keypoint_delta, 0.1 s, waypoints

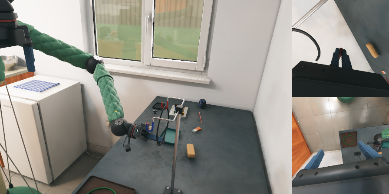R -351 162 537, 0 100 0, 25 0 97, 110. L 83 532 777, 94 11 -33, 17 67 72, 9. Camera 1511, 1 38 92, 100 -2 0

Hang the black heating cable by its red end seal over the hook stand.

R500500500 L493504472496506495503514512
